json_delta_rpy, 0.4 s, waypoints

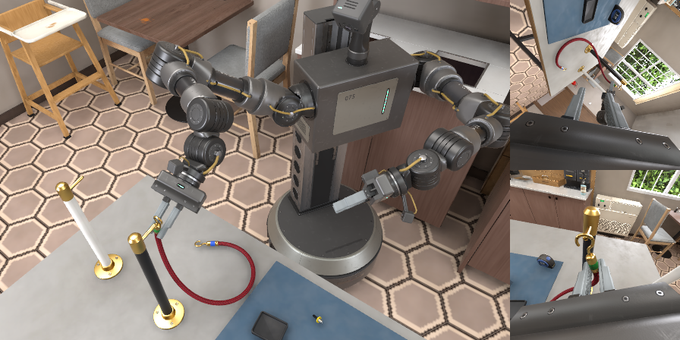R 430 -715 279, 54 -73 -43, -65 -68 33, 14. L 500 -305 247, -11 -94 -33, 45 -34 83, 36. Camera 980 -665 969, -66 22 -72, 35 94 -4

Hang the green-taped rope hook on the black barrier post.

{"right": {"position": {"x": 16.1, "y": -23.7, "z": -6.4}, "rotation": {"roll": -0.1, "pitch": -0.2, "yaw": 0.1}, "grip": 0.00}, "left": {"position": {"x": -0.2, "y": 0.5, "z": 0.3}}}
